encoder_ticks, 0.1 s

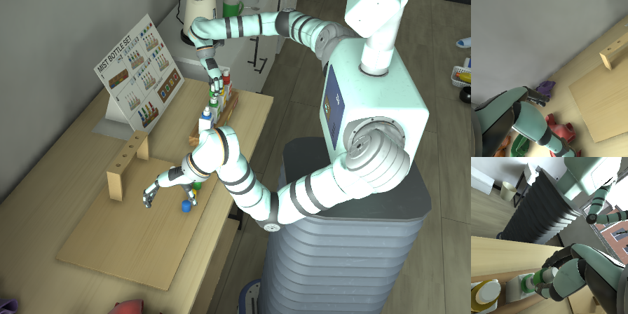R joints 25 73 -29 79 150 -116 -72, 359 -444 962, 0 0 -100, -41 91 0, 23, tips 13 20 104, 20 55 106, 5 56 105. L joints 38 -10 16 125 61 -165 62, 454 214 1104, 0 0 -100, -100 0 0, 81, tips 13 10 103, 18 -89 104, 3 -89 105. Torso joints 345. Base. Camera 390 990 1926, -7 -75 -66, -100 2 7
2333,2884,1719,2944,3760,725,1224,23,13,20,104,20,55,106,5,56,105,2485,1933,2234,3470,2739,169,2749,81,13,10,103,18,-89,104,3,-89,105,345,0,0,2048

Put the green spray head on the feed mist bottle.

2327,2877,1721,2941,3750,730,1218,8,13,31,102,19,50,104,5,51,103,2485,1933,2234,3470,2739,169,2749,81,13,10,103,18,-89,104,3,-89,105,345,0,0,2048
